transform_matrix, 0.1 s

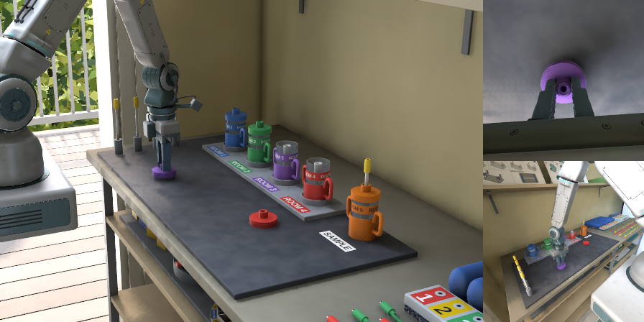R 452 160 46, 1 0 -100, 2 -100 0, 19. Base. Camera -119 -1502 656, 40 86 -33, 91 -42 0
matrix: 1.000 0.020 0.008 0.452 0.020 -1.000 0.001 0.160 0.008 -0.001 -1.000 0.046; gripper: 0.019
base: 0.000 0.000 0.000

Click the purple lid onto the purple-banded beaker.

matrix: 1.000 0.019 0.014 0.471 0.019 -1.000 0.001 0.147 0.014 -0.001 -1.000 0.071; gripper: 0.011
